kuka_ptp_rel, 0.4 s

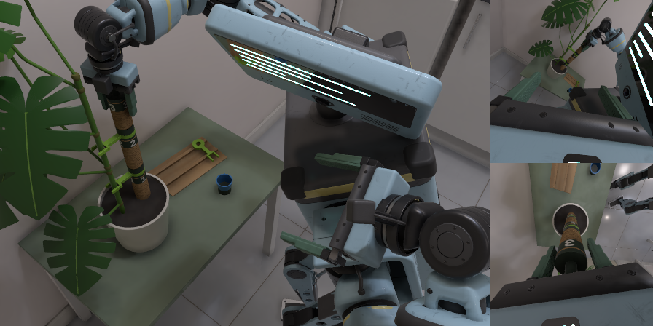R joints 139 20 -102 73 -66 94 154, 565 -119 506, 0 1 -100, -97 23 0, 58. L joints 90 100 29 135 -35 83 64, 157 256 724, 71 -52 -47, -34 -84 41, 110. Torso joints 433. Base. Camera 224 615 1226, 4 -64 -77, -100 -8 2

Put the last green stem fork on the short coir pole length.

R: PTP_REL {A1 -3.12, A2 0.50, A3 5.38, A4 -0.19, A5 -4.00, A6 3.01, A7 -45.72}
